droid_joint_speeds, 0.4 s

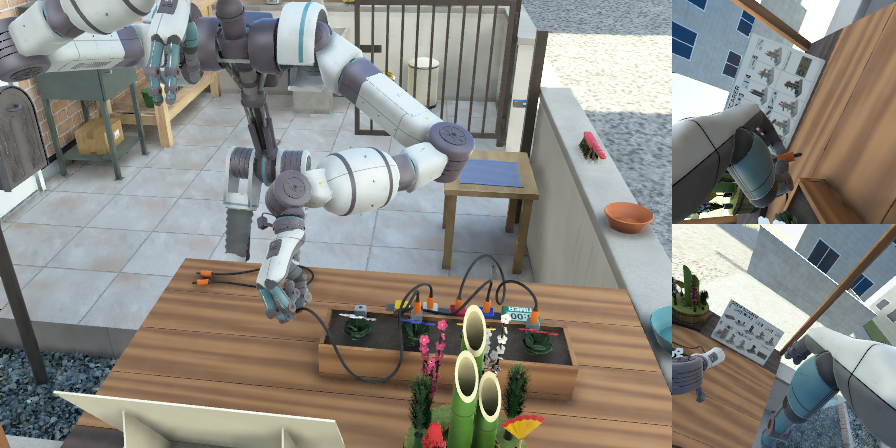R joints 120 21 -63 112 70 -114 81, 598 69 566, 1 0 -100, 100 0 1, 119, tips 21 -14 152, 30 130 154, 6 130 155. L joints 69 55 -59 111 23 -73 28, 754 323 148, 20 45 -87, -95 30 -7, 1, tips 24 -41 132, 27 -70 135, 9 -56 78. Torso joints 499. Camera 1709 598 926, -85 -17 -50, -19 98 -2

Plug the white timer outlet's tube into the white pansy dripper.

[0.00, 0.00, 0.00, 0.00, 0.00, 0.00, 0.00, 0.00, 0.000, 0.000, 0.000, 0.000, 0.000, 0.000, 0.000, 0.000, 0.000, -0.12, 0.50, -0.17, 0.38, -0.50, 0.50, -0.35, 1.00, 0.000, 0.007, 0.005, -0.002, -0.007, 0.005, 0.000, 0.000, 0.000, 0.000]
